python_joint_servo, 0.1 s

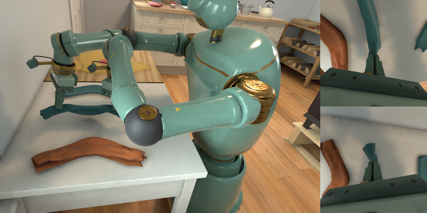R joints 112 1 -83 54 113 -104 63, 693 11 858, 21 8 -97, 38 -93 0, 3. L joints 105 17 -74 104 136 -132 101, 501 28 857, 2 -1 -100, -55 -84 0, 4. Torso joints 134. Base. Camera 528 666 1280, -24 -81 -54, -97 21 12
right.servo_j([1.960, 0.018, -1.447, 0.945, 1.980, -1.811, 1.106])
right.gripper.move(0.003)
left.servo_j([1.828, 0.293, -1.289, 1.808, 2.374, -2.305, 1.762])
left.gripper.move(0.004)
torso.move(0.134)
base.move(0.000, 0.000, 0.000)

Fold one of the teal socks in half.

right.servo_j([1.967, 0.133, -1.436, 1.028, 2.044, -1.874, 1.103])
right.gripper.move(0.005)
left.servo_j([1.825, 0.176, -1.267, 1.744, 2.319, -2.294, 1.796])
left.gripper.move(0.005)
